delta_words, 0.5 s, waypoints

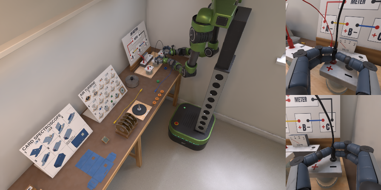R 188 1207 1796, -87 -1 49, 49 -7 87, 4, tips 0 -12 126, 12 9 130, -12 10 130. L 93 1214 1626, -99 1 16, 16 -1 99, 5, tips 0 13 127, 12 -9 130, -12 -10 130. Base. Camera 2138, -2 73 68, 100 2 0

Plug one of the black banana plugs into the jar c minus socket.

R right 1 down 15 tipaway 0 close 4t500507496i500494496m500493497 L down 4 tipaway 0 close 5t500493496i500507496m500507496 B500500500
